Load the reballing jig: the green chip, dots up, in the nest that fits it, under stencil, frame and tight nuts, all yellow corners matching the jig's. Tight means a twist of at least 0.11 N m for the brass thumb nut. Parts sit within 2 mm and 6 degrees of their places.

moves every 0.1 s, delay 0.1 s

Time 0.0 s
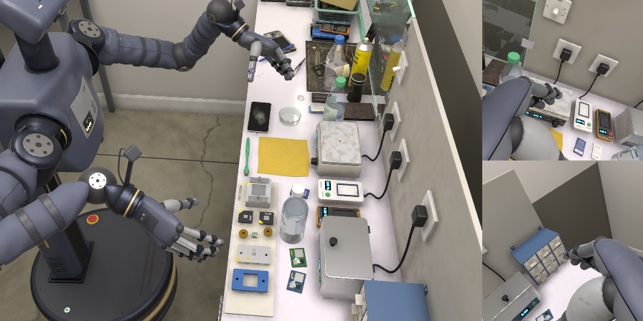C547 R485698390577554535544497410096t515488623i521606624m504606625r487607622l472604602e374681348 L523699510519559421407486467096t515512623i521394624m504394625r487393622l472396602e455731576

hold
R500498500 L500498500
R500494500e500494500 L500494500e500494500
R500488500e500488500 L500489500e499488500
R499483500e500482500 L500483501e499483500
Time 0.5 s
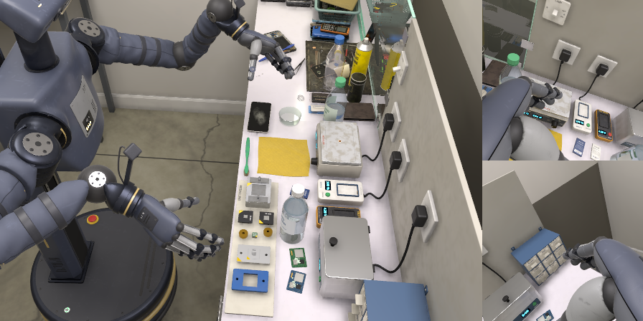C547 R485696390577554535544497410096t515488623i521606624m504606625r487607622l472604602e374680347 L523697510519559421407486467096t515512623i521394624m504394625r487393622l472396602e455730576

R499479500e500479500 L499479501e500479500
R500474500e500477500 L500474500e502476500
R500473500e501479500 L500473500e503475499
R500477500e501480500 L500477500e501477500
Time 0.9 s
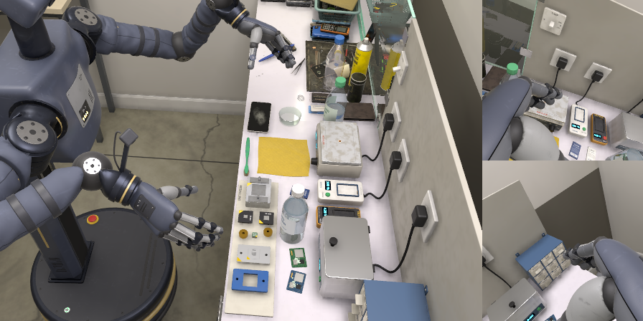C547 R485686390577554535543497410096t515488623i521606624m504606625r487607622l472604602e374672348 L523687510519559421407486467096t515512623i521394624m504394625r487393622l472396602e455721576

R500479500e500479500 L500479500e500479500
R500479500e500479500 L500479500e500479500
R500478500e500479500 L500478500e500479500
R500478500e500479500 L500478500e500479500
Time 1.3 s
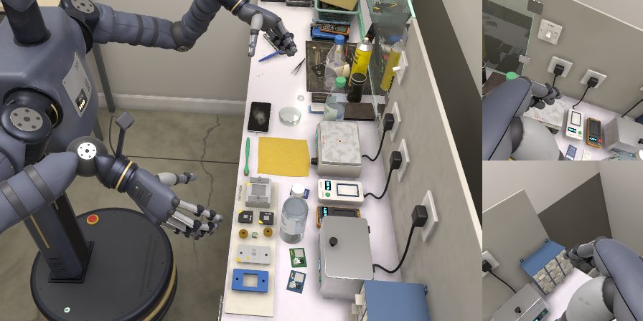C547 R485677390577554535543497410096t515488623i521606624m504606625r487607622l472604602e374663347 L523678510519559421407486467096t515512623i521394624m504394625r487393622l472396602e455711576

R500480501e500479500 L500480500e499480500
R500479501e500478500 L499479500e500479500
R500480500e500479500 L499479500e500480500
R500480500e500480500 L500480500e500480500
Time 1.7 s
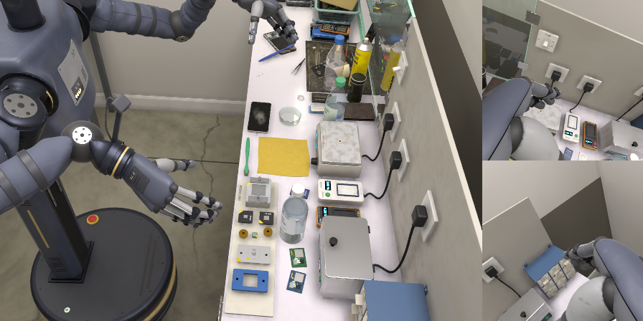C547 R485668390577554535544497410096t515488623i521606624m504606625r487607622l472604602e374654347 L523668510519559421407486467096t515512623i521394624m504394625r487393622l472396602e455702576

R500480500e500480500 L500481500e499480500
R500479500e500478500 L500479500e500479500
R500479500e500478500 L500479501e500479500
R500479500e500479500 L500479500e500479500
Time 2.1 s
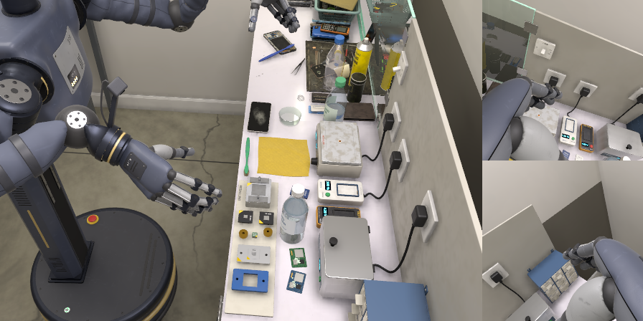C547 R485659390577554535544497410096t515488623i521606624m504606625r487607622l472604602e374645347 L523659510519559421407486467096t515512623i521394624m504394625r487393622l472396602e455693576

R500480500e500479500 L500480500e499480501
R500483500e499478500 L500483500e498482501
R499488500e499482500 L500489500e497487501
R499494500e498491500 L500494500
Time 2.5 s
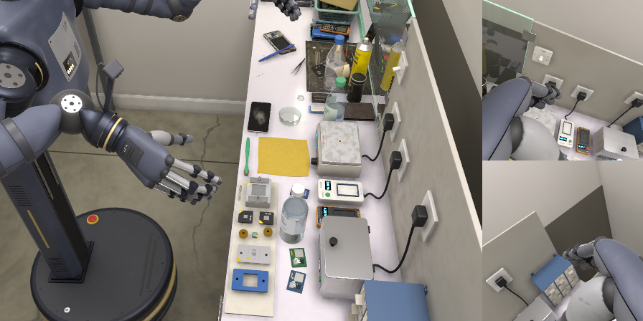C547 R485651390577554535544497410096t515488623i521606624m504606625r487607622l472604602e374635347 L523652510519559421407486467096t515512623i521394624m504394625r487393622l472396602e455684576

R500498500
L500500500
hold
hold
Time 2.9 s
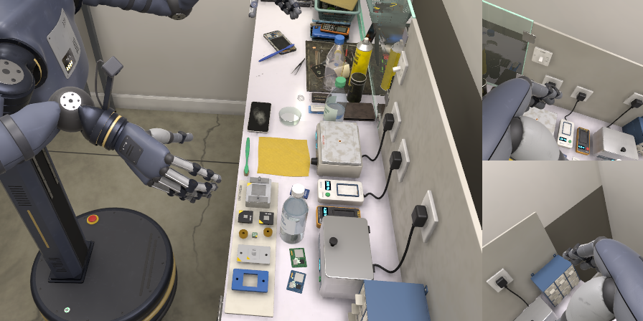C547 R485650390577554535544497410096t515488623i521606624m504606625r487607622l472604602e374633348 L523651510519559421407486467096t515512623i521394624m504394625r487393622l472396602e455683576

hold
B501500495
B503500485
B506500470
R500500498 L501500498 B508500457
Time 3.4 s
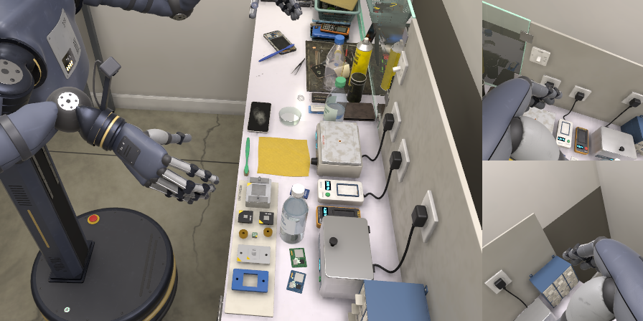C547 R484650388577554534542497409096t515488623i521606624m504606625r487607622l472604602e372633347 L523651508518559421406486469096t515512623i521394624m504394625r487393622l472396602e457683575

B510499445
B512499436
R499500499 L499499498 B513499430
B514499427
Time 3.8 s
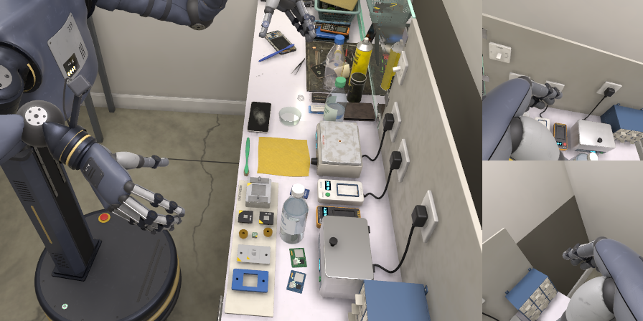C547 R472650371582554521527497404096t515488623i521606624m504606625r487607622l472604602e354633349 L530651483505559419402486484096t515512623i521394624m504394625r487393622l472396602e474683560

R499500500 B514499425
B514499427
B513499432
B512499439
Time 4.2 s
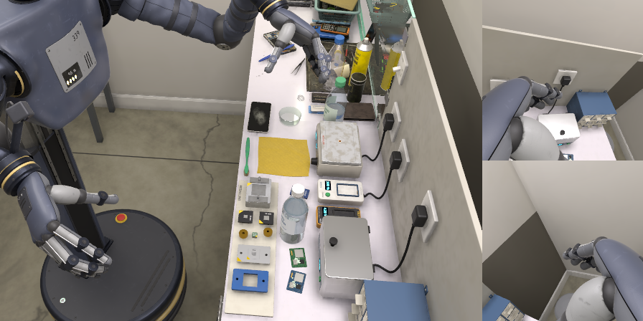C547 R450650351584554503505497400096t515488623i521606624m504606625r487607622l472604602e330633356 L531651447487559420401486506096t515512623i521394624m504394625r487393622l472396602e494683535

B510499449
B507500461
R501499501 L501500502 B505500474
R501499502 B502500488
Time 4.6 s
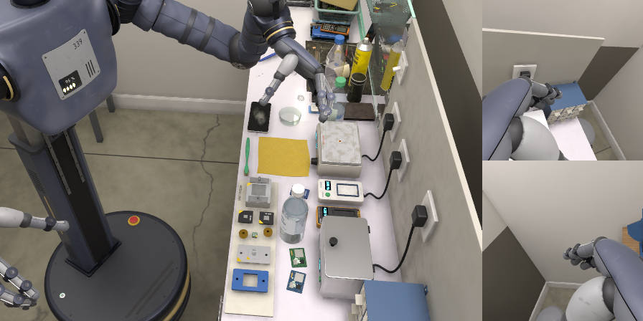C547 R432650339584554490490497401096t515488623i521606624m504606625r487607622l472604602e315633364 L528651422475559423403486521096t515512623i521394624m504394625r487393622l472396602e505683514

R502499502 L501500503
hold
hold
hold
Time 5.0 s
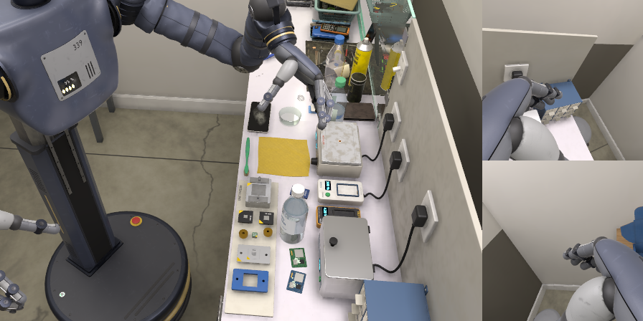C547 R430650339583554488488497401096t515488623i521606624m504606625r487607622l472604602e314633364 L527651420473559424404486523096t515512623i521394624m504394625r487393622l472396602e506683512

hold
L500501500
L501507501502499499500
L502520501505498498500e495509501
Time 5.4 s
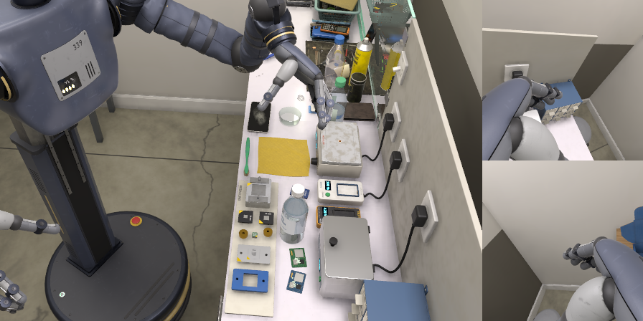C547 R430650339583554488488497401096t515488623i521606624m504606625r487607622l472604602e314633364 L527651419473559424404486523096t515512623i521394624m504394625r487393622l472396602e506683512

L503537502508498497500e490518502
L502553504512497496500e486525505
L500566508516496495500e481530507
L497575513518496494500e476534509
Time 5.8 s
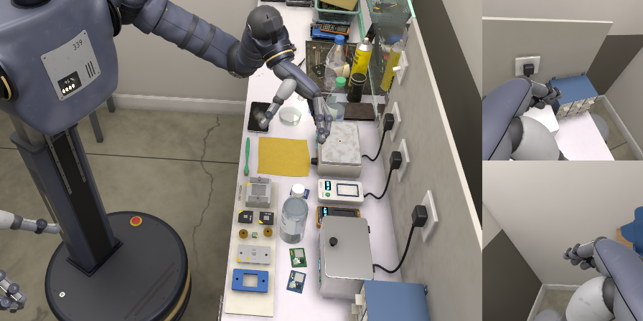C547 R430650339583554488488497401096t515488623i521606624m504606625r487607622l472604602e314633364 L529667421478569431402488518096t515512623i521394624m504394625r487393622l472396602e502690513

L491580518520497493500e471536512
L485581524522498493500e467535515
L480578528523499493500e464533516
L476573531523500493500e462531517
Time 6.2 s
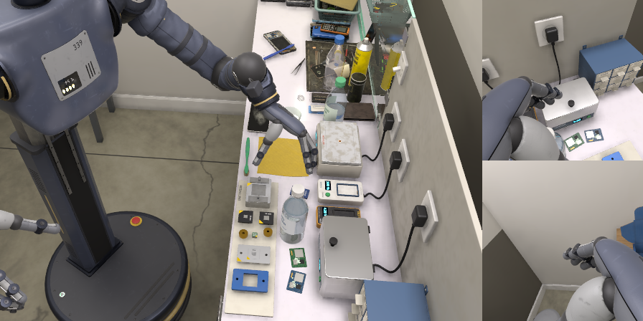C547 R430650339583554488488497401096t515488623i521606624m504606625r487607622l472604602e314633364 L526701429488588453401493511096t515512623i521394624m504394625r487393622l472396602e490705519

L472564533522501494500e462527518
L471554533519501495500e464522518
L473543530517501496500e467518516
L476533526514501497500e472513513
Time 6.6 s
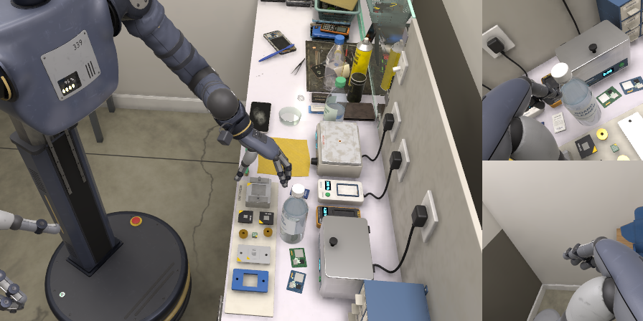C547 R430650339583554488488497401096t515488623i521606624m504606625r487607622l472604602e314633364 L514730444497598483401498510096t515512623i521394624m504394625r487393622l472396602e474717526

L481523520511501498500e478508510
L487514513507501499500e486505506
L494506506e493502503
L499502502501500500500
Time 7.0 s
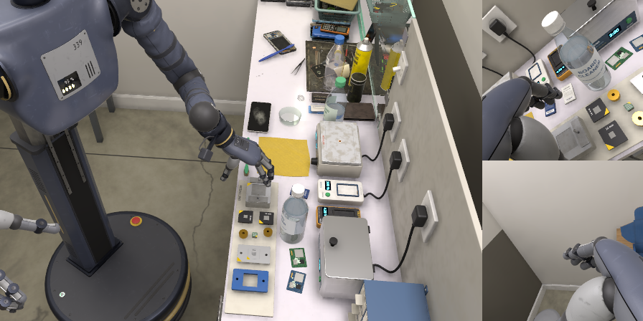C547 R430650339583554488488497401096t515488623i521606624m504606625r487607622l472604602e314633364 L506740454500600499401500512096t515512623i521394624m504394625r487393622l472396602e464721531

hold
L500500500
hold
Lm500501500
Li498500500m500515500r500508501l500501501
Li496500500m500547485r500538496l502520507
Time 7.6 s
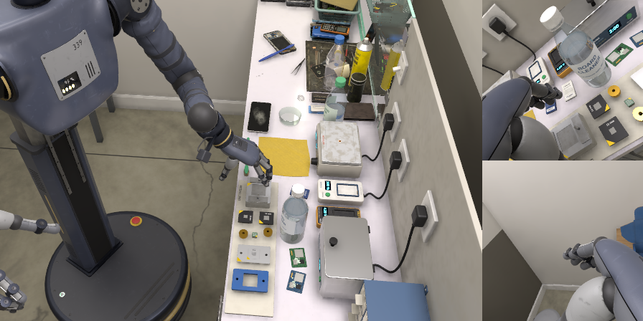C547 R430650339583554488488497401096t515488623i521606624m504606625r487607622l472604602e314633364 L505741454500600500401500512096t515512623i521394624m504395625r487393622l472396602e463721531

Li495500500m501554465r502562471l505552498
Lm502540454r502552450l507561471
Li498500500m502516466r503524452l505539452
Ll502512465
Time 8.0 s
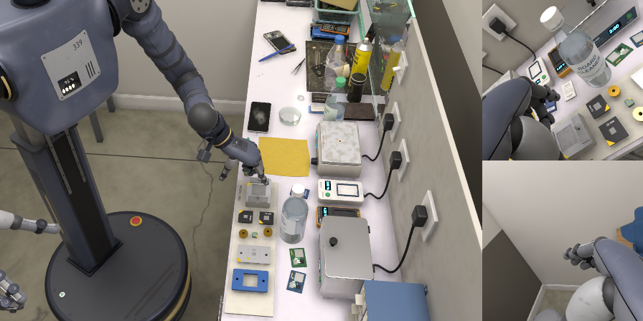C547 R430650339583554488488497401096t515488623i521606624m504606625r487607622l472604602e314633364 L505741454500600500401500511072t515512623i516396624m505454584r490459582l478458587e463721531

Ll500500484
Lm500500498l500499495
L501501499499500500500t500492501i500508501m500500499
L503503498498500499500t500488502i500511502
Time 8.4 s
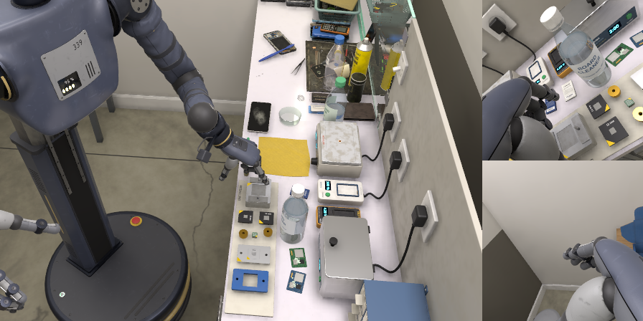C547 R430650339583554488488497401096t515488623i521606624m504606625r487607622l472604602e314633364 L506741454500600500401500512071t515512623i515395624m506456574r490460566l478461561e463721531

L505506498496500498500t500487501i500513501
L507507498495499498500t500488500i500513500
L508508497493499498500t500490500i500511500
L509509495492499497500t500489500i500511500
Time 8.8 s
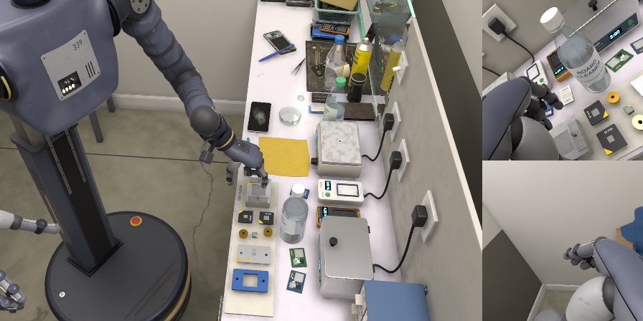C547 R430650339583554488488497401096t515488623i521606624m504606625r487607622l472604602e314633364 L508743453502600494401503511046t515495625i515413625m506456574r490460566l478461560e462721533

L510511495492500497500t500489500i500512500
L511512495492500497500t500490500i500512500
L513513494493499499500t500491500i500505500
L513513493494499501500t500496500i500502500
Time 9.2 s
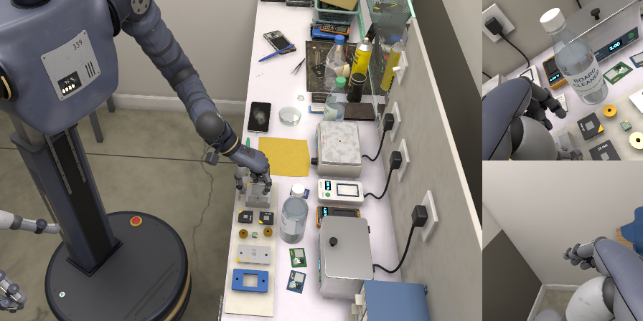C547 R430650339583554488488497401096t515488623i521606624m504606625r487607622l472604602e314633364 L513748450506598482401508510026t515483625i515427626m506456574r490460566l478461560e460721536

L513512493495499502500t500495499i500509499m500500499r500500499l501500499
L512511494497499503500t500498500i500503500m499500500
L510509494498500504500t500493499i500506499m500500499
L509508495498500504500t500499500i500498500m500500501
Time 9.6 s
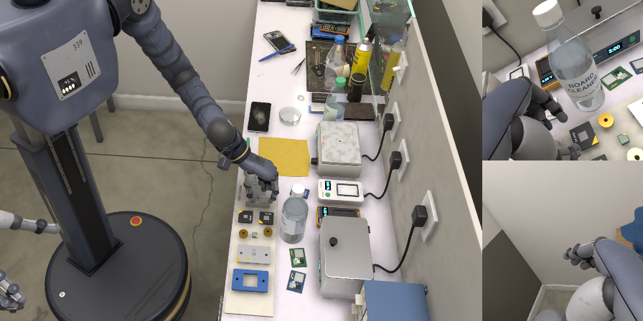C547 R430650339583554488488497401096t515488623i521606624m504606625r487607622l472604602e314633364 L518753447503597477400505508018t515477624i516432625m506456574r490460566l479461559e460721535

L508507496498499503500r500500501
L506506497499499502500
L504504498
L502502499500500501500
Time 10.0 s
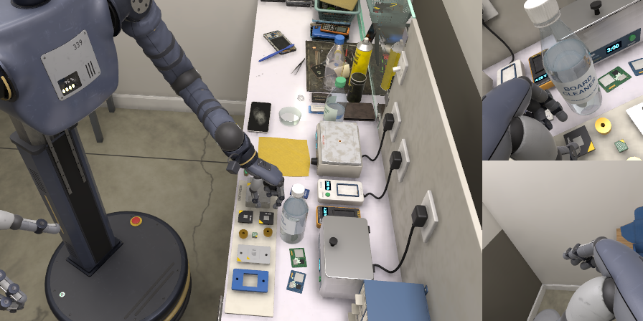C547 R430650339583554488488497401096t515488623i521606624m504606625r487607622l472604602e314633364 L521756445499597475400500507018t515476624i516431625m506456574r490460566l479461559e462721532

hold
hold
hold
L500507500
L499515500
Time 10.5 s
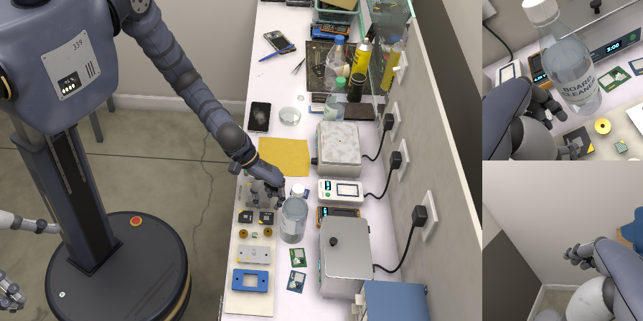C547 R430650339583554488488497401096t515488623i521606624m504606625r487607622l472604602e314633364 L521757445498597474400500507018t515476624i516431625m506456574r490460566l479461559e462721532

L499520500e498501501
L500519500
L501516500
L499512500
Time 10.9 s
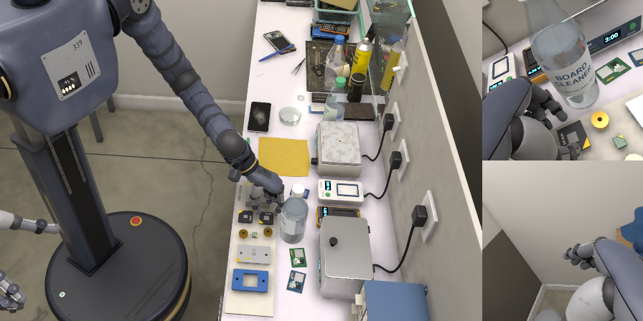C547 R430650339583554488488497401096t515488623i521606624m504606625r487607622l472604602e314633364 L521764445498597475400500507018t515476624i516431625m506456574r490460566l479461559e461722532

L499507500
L500504500
L500502500
hold
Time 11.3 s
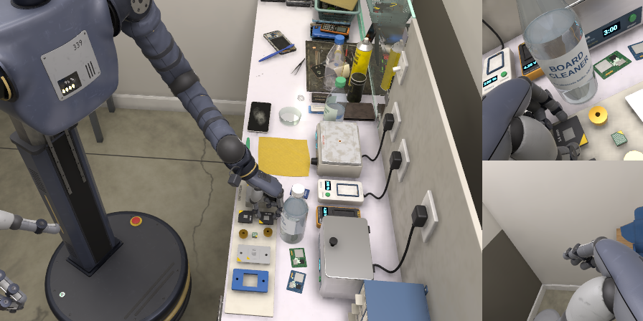C547 R430650339583554488488497401096t515488623i521606624m504606625r487607622l472604602e314633364 L521768445498597475400500507018t515476624i516431625m506456574r490460566l479461559e460722532

hold
Lt500495500i500504500
hold
Lt500495500
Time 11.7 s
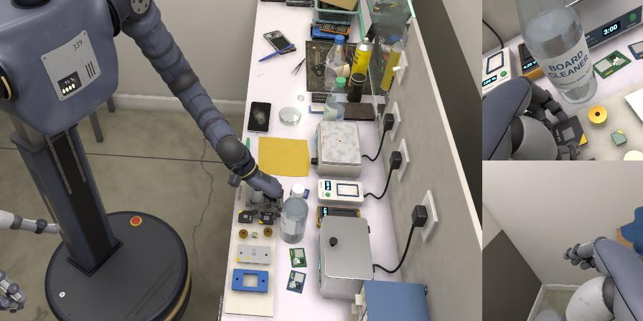C547 R430650339583554488488497401096t515488623i521606624m504606625r487607622l472604602e314633364 L521768445498597474400500507015t515474624i516432625m506456574r490460566l479461559e460722532

Lt500499500
Lt500497499i500504499m500500498r500499498l500500499
Lm500500497r500500497l500500498
Lm500500497l500500497
L500499500m500500497r500500497
Lm500500497l500499498
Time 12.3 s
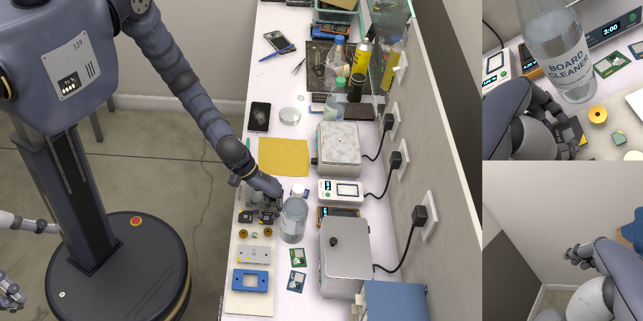C547 R430650339583554488488497401096t515488623i521606624m504606625r487607622l472604602e314633364 L521768445498597474400500507012t515472624i516434625m506456572r490460564l479461557e460722532

L500498500
L500497500r499499498
L500494500
L500491500
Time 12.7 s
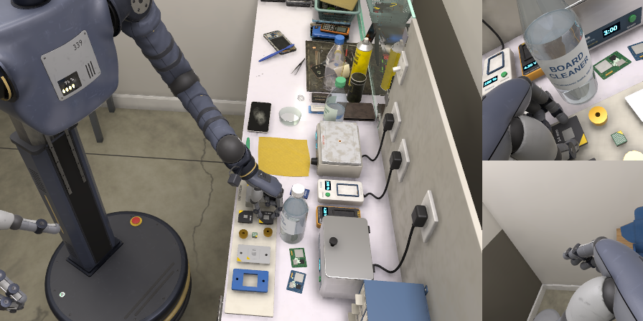C547 R430650339583554488488497401096t515488623i521606624m504606625r487607622l472604602e314633364 L521767445498597475400500507012t515472624i515434625m506456569r490459561l479460555e460722532

L500488500
L500489500
L501494500
hold
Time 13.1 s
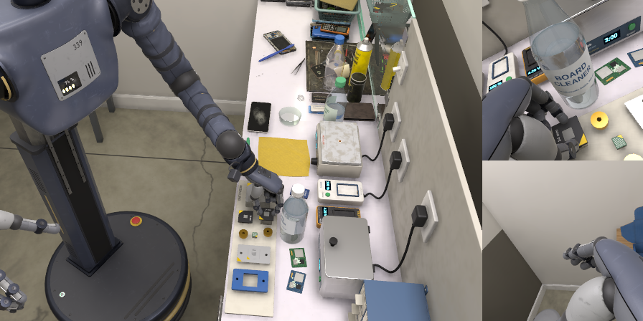C547 R430650339583554488488497401096t515488623i521606624m504606625r487607622l472604602e314633364 L521763445498597474400500507012t515472624i515434625m506456569r490459561l478460555e461722532

Lt500496499m500500499l500500499
hold
L495501501i500504499m500500499
L486502502499500500500t500495499m500500499
L476504503r500499499
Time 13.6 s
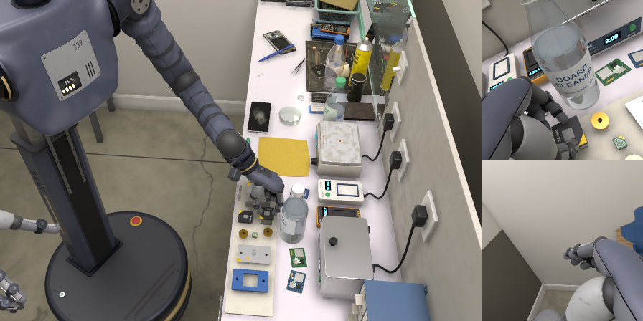C547 R430650339583554488488497401096t515488623i521606624m504606625r487607622l472604602e314633364 L521763445498597475400500507012t515472624i515434625m506456568r490459560l478460554e461722532

L471506503498501500500
L472506503i501505499m500500499e484502512
L478504503l501500499e488501509
L487503502e492501505
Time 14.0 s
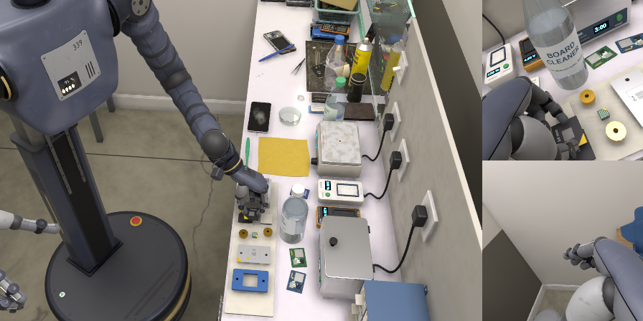C547 R430650339583554488488497401096t515488623i521606624m504606625r487607622l472604602e314633364 L510765446498596472400500508012t515472624i515434625m506456567r490458560l478460554e454723536

L494502500r500500499
hold
hold
L500501500499500500500t500494499i500506499m500499499
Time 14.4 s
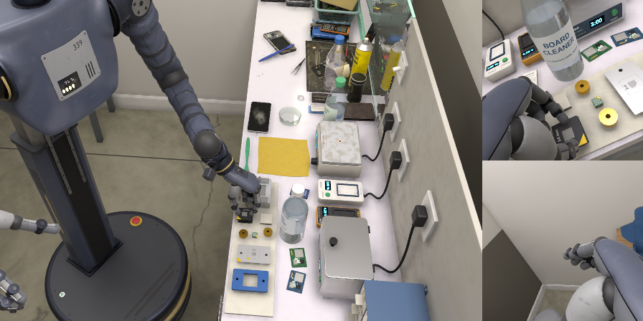C547 R430650339583554488488497401096t515488623i521606624m504606625r487607622l472604602e314633364 L506765446498596472400500508012t515472624i516434625m506456566r490458559l479460553e451723537

L499503500499499500500l500499499
L499504501r500499499
L500503500i501506498m500500499
hold
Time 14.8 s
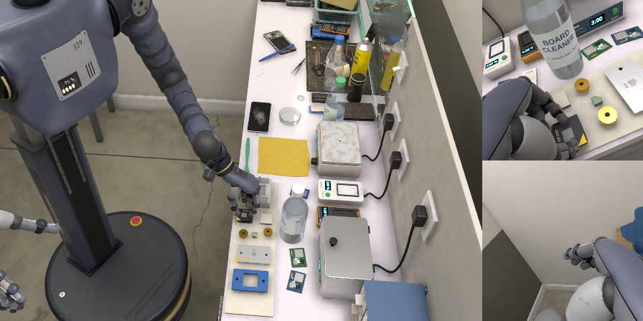C547 R430650339583554488488497401096t515488623i521606624m504606625r487607622l472604602e314633364 L506767447498596472400500507012t515472624i515434626m506455565r490458558l478459553e451724537

hold
Lt501493498
Lr500500499
hold
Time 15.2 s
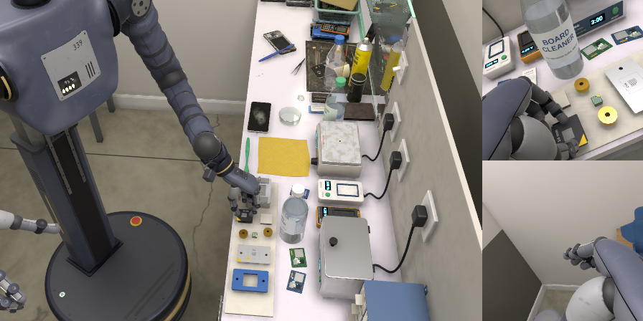C547 R430650339583554488488497401096t515488623i521606624m504606625r487607622l472604602e314633364 L506767446498596472400500507012t515472624i515434625m507455565r490458558l478459552e451724537

Lt500496499i500504499m500500502r500501501l501501501
Lt500501500i500499500m500502504r500501505l501502503
Lt500505500i500496500m500501508r500502507l501502506
Li500495500r500501506l500501505
Lr500501503
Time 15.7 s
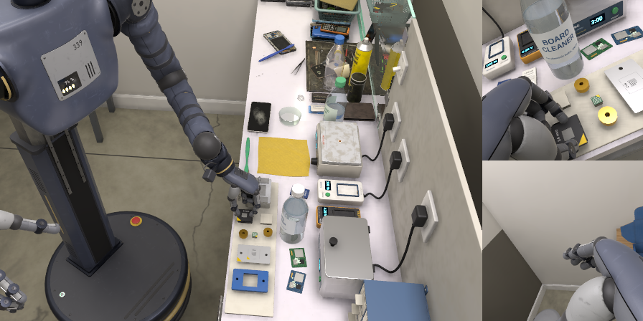C547 R430650339583554488488497401096t515488623i521606624m504606625r487607622l472604602e314633364 L506767446498596472400500507014t515473624i515433625m507457569r490459562l479461556e451724537

Lm500500502r500500502l500500502
L500498500
L500494500
L500488501
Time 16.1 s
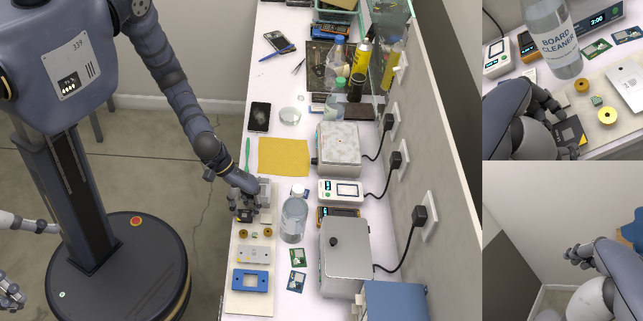C547 R430650339583554488488497401096t515488623i521606624m504606625r487607622l472604602e314633364 L506767446498596472400500507019t515477624i515429625m507457574r490460566l479461559e451724537

L500482501
L500479500
L500481500
L500488500
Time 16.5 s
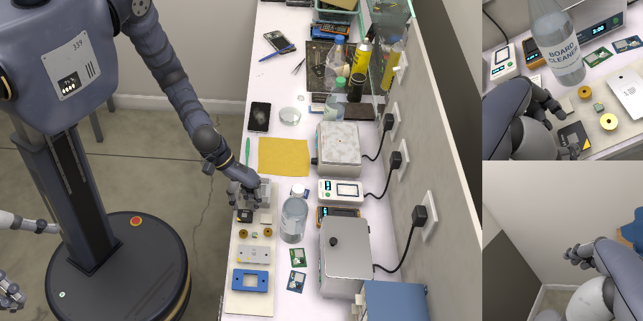C547 R430650339583554488488497401096t515488623i521606624m504606625r487607622l472604602e314633364 L506760446498596471400500507019t515477624i515429625m507457574r490460566l479461560e452723537

hold
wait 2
Lt500501501i500499501
Lt500509502i499490502
Lt500521501i499478501
